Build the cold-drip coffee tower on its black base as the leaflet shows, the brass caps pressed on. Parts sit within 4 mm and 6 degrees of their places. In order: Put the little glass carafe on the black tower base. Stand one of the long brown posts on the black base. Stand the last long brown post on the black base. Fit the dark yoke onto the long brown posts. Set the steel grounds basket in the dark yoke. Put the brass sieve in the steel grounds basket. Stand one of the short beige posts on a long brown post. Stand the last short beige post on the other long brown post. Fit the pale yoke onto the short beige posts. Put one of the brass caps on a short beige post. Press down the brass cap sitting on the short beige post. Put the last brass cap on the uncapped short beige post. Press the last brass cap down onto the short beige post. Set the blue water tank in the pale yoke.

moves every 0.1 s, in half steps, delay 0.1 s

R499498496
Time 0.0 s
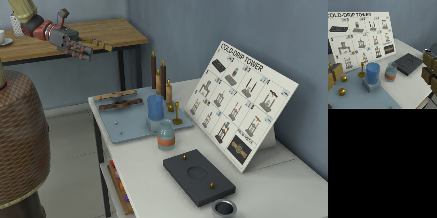C530 R449603524590524465468482407132e369495503

R499498496 B499497500
B497488500
B494476500
B492464500
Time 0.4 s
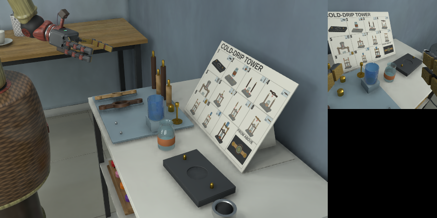C530 R450604522590524464468481407132e369495501

B490455500
B488449501
B487446501
B487446500
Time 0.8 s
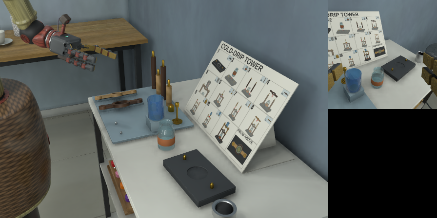C530 R456604502590524465468482407132e375495483

B488449500
B489456500
B491465500
B494476500
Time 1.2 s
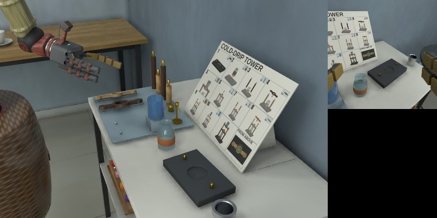C530 R462604482590524465469482407132e381495463

B498488500
hold
hold
hold
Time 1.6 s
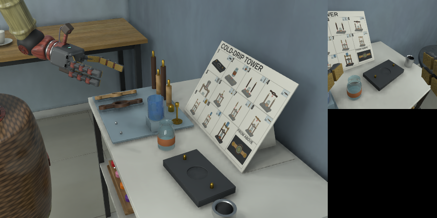C530 R464604478590524465469482407132e383495457

hold
hold
hold
hold
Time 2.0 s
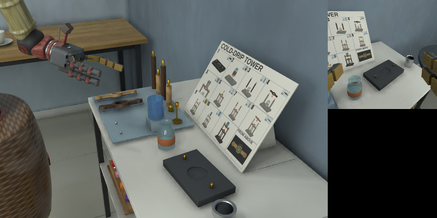C530 R463604478590524465469482407132e383495457

hold
R514498504504498505500
R528502508508496510460
R538514513512494519460
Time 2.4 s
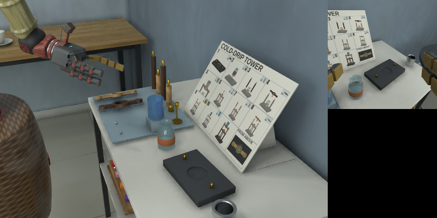C530 R466604479590527466470483406132e383495456

R539528517515492527460
R533536517516488531500
R525540513517486532460
R518542509517486532461
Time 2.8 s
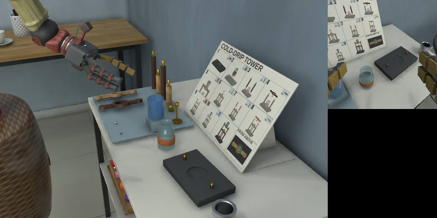C530 R473610483585546475479487403118e384491453

R516542510515486533500
R513546508513486534500
R513546506513486534500
R514548504513486534500
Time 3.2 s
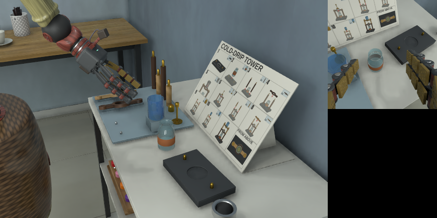C530 R477620485574567489490494401083e386489449

R516548503510486532500
R516542503508490525500
R515532501506494517500
R508516498
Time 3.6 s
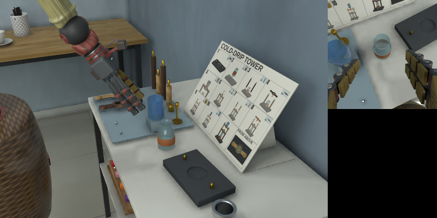C530 R481630486559581499499499400083e393488451

R501502497501498502500
R497496497
hold
hold
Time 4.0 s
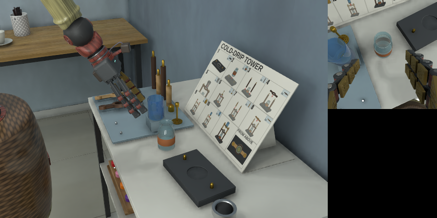C530 R482632486558582500501500400083e395488452

hold
hold
R499496496
hold
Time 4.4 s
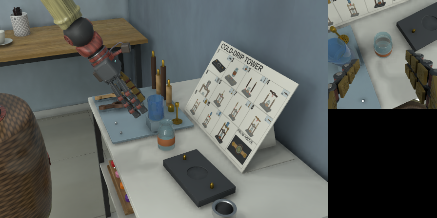C530 R482632486558582500501500400083e395488452

R501496496
hold
hold
R510512497
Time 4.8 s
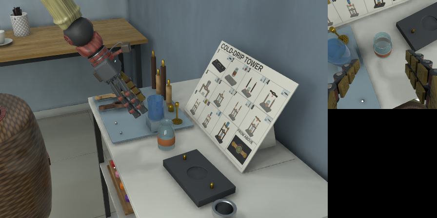C530 R482631486558582500501500400083e395488451

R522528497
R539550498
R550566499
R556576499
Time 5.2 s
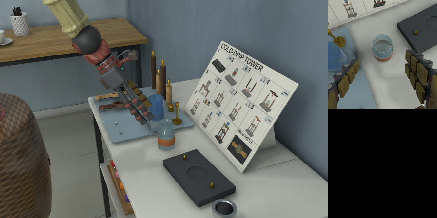C530 R488639486557582500501500400083e400493454

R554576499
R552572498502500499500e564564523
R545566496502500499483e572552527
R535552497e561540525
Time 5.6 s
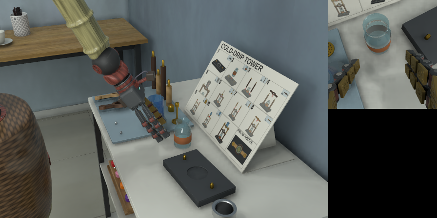C530 R500656486557582500500500400083e412508459

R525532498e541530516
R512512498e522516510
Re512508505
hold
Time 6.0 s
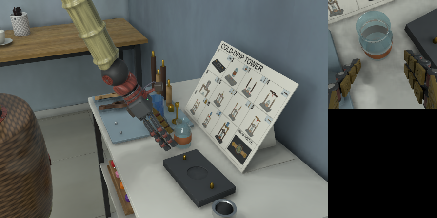C530 R504662486557582500500500400075e421513462

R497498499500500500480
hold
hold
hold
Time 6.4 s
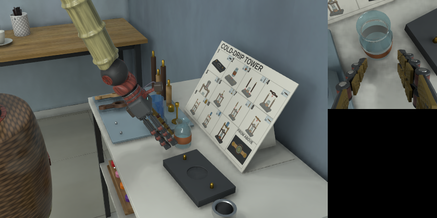C530 R504662486557582500500500400052e421514462

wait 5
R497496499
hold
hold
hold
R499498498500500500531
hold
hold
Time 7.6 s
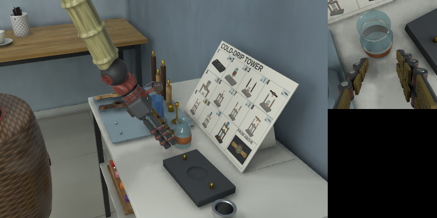C530 R504662486557582500500500400052e421513462

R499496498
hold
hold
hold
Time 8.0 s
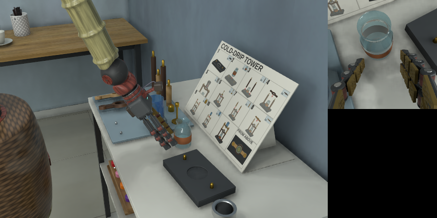C530 R504662486557582500500500400070e421513462

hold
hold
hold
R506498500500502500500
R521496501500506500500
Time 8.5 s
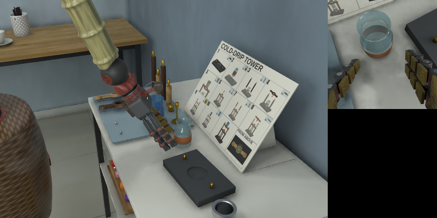C530 R504662486557582500500500400083e421513462

R537496505500510500500
R548498505500514500500
R548498505500514500483
R542496505500512500500
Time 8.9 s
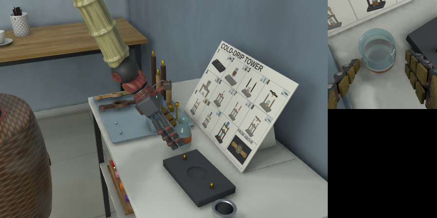C530 R513663487557582496492500400083e427514466

R528494502502508499500
hold
R501496497
R499496498499500498500
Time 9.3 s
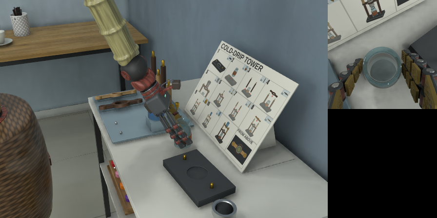C530 R518662488556582493488500401066e433514468

R500498500499500498486
R498498501500500500500
hold
R499496498
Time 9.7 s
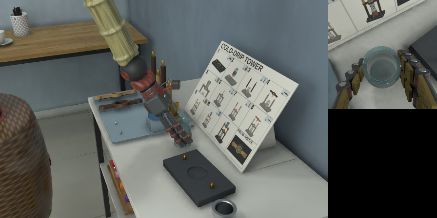C530 R518662488557582493488500401055e433514468

hold
R499496496500500500495
hold
hold
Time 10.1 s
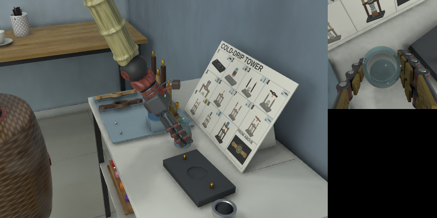C530 R518662488557582493488500401055e433514468

hold
R497480499
R499460496
R501440485500502500500
R504430467500506500500
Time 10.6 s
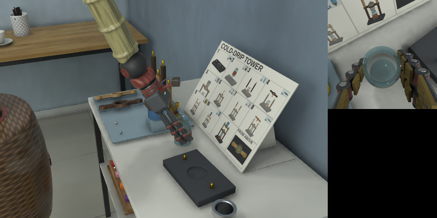C530 R518659488557582493488500401055e432511468

R511430444500510500500
R515438422500514500500
R518452406500516500500
R518464400500516500500
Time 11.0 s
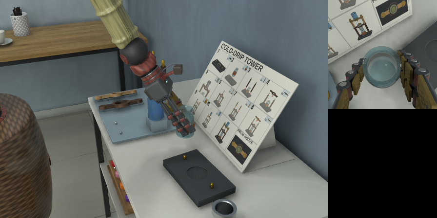C530 R519645478556582490482501402055e429500461

R517478398498518501500
R518492400497518499500
R517512404497518499500
R515526415499516498500
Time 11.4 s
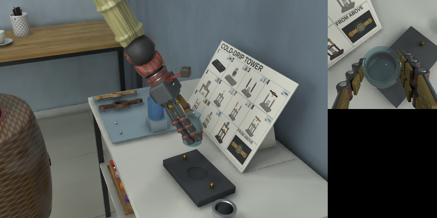C530 R523641457554582483470500405055e430496453

R506534441
R503532470499506498500
R499518490
hold
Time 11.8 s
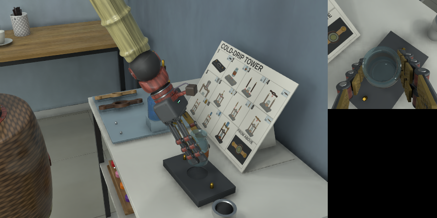C530 R526648444553582479463501407055e433502448

hold
hold
hold
hold
hold
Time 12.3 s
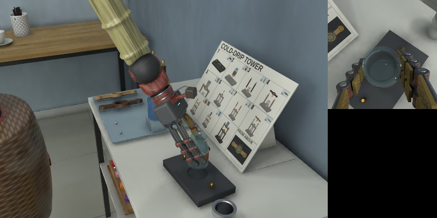C530 R526649444554582479462501407055e434503448

R498496501
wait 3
R497508499499500503500
R499518496
R499524496499498503500
R497520497
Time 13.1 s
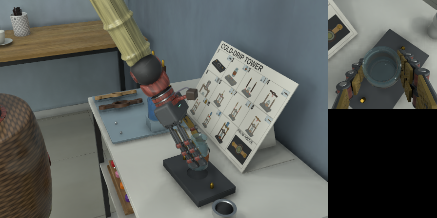C530 R526651443552582478462499407055e436505448

R496516499
R496516499
R498516501
R498514501500500500516
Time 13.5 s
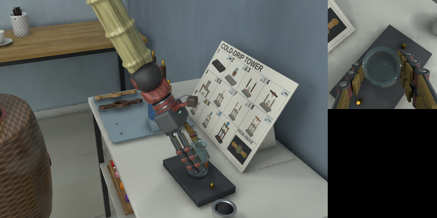C530 R526655443552582478463499407055e437508448

R498508501
hold
hold
hold
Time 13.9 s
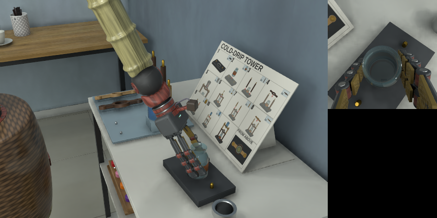C530 R526658443552583478463499407060e438510449

hold
hold
hold
R489482504
R477464507
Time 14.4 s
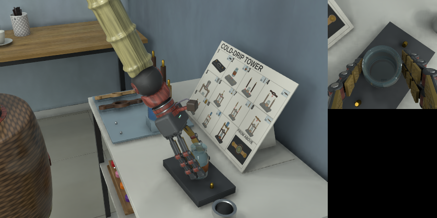C530 R526658443552583478463499407071e438510449

R464442514
R454430519
R450424533500498500500
R448428548500492500471
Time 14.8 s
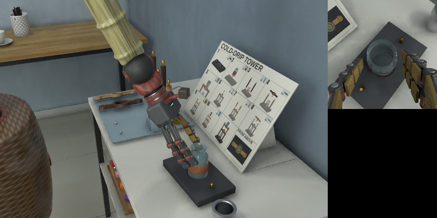C530 R518646447553582479463499407071e427498450

R452438566500488500500
R456450584499484498500
R459460595499482498500
R462466598500480500500
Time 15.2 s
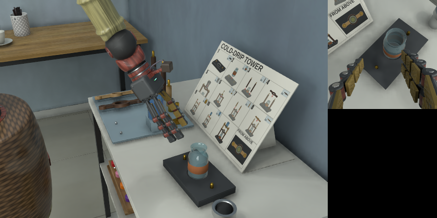C530 R510635459555582482471499404067e419490453

R465468600500480500500
R465470600501480497500
R466470602501480497500
R466468602501480497500
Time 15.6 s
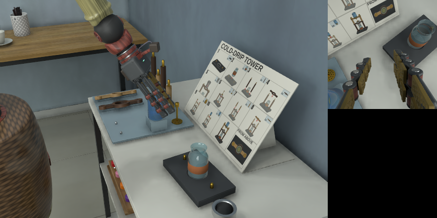C530 R502629480558581490484499401042e412485458

R466470603502480499500
R468472603502480499500
R468474603502480499500
R470474602501482497500
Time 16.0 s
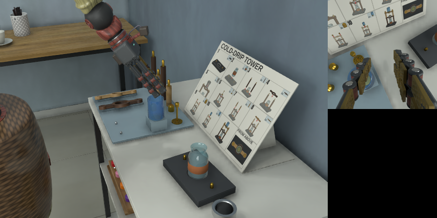C530 R495623502560580498498499400042e407482464

R471476604501482497500
R471478604501482497500
R474482603502482499500
R477484604502482499500
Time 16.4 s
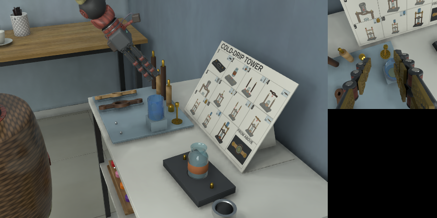C530 R489618524561579505510499401042e404481471

R479488605504484499500
R482492607504484499500
R492502604502486499500
R501512594502490499500
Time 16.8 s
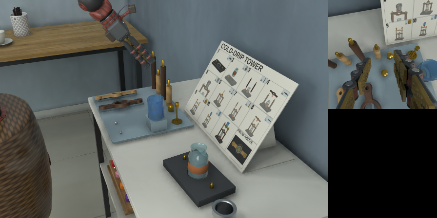C530 R484617547561578513521499402042e404483481

R511522566502494499500
R516524535
R512512511
hold
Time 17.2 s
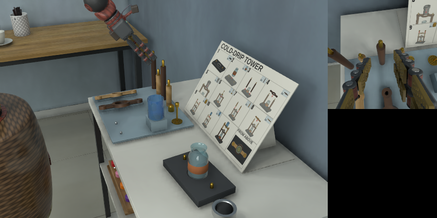C530 R486621563560578516526499403042e407489491

hold
hold
hold
hold
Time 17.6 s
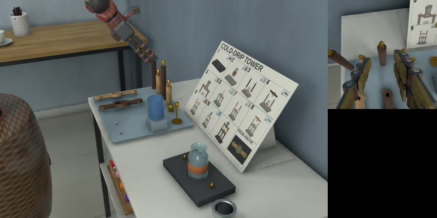C530 R486621563561578516526500404042e408489491

R501498496
hold
hold
R501496496
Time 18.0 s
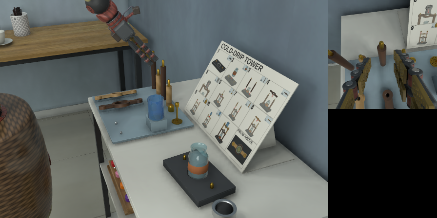C530 R487622563560578516526500404042e408489491

hold
hold
R506512500
R516530505
